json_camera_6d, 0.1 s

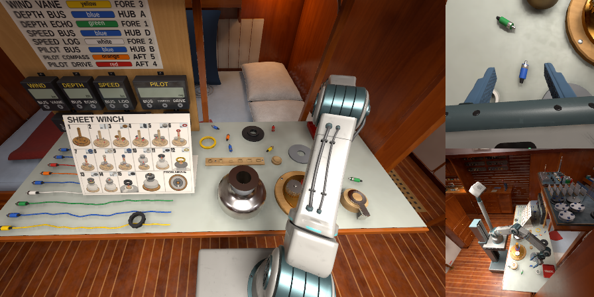R 462 -10 768, 21 95 23, -93 27 -25, 68. Base. Head -1 47. Camera 647, 0 -68 -73
{"arm": {"position": [0.462, -0.010, 0.768], "rotation": [0.296, 0.163, -0.941, -0.931, 0.270, -0.246], "gripper": 0.068}, "base": [0.000, 0.000, 0.000], "head": [-0.014, 0.823]}

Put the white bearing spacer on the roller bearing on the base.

{"arm": {"position": [0.483, -0.022, 0.788], "rotation": [0.418, 0.127, -0.900, -0.858, 0.381, -0.344], "gripper": 0.068}, "base": [0.000, 0.000, 0.000], "head": [-0.014, 0.823]}
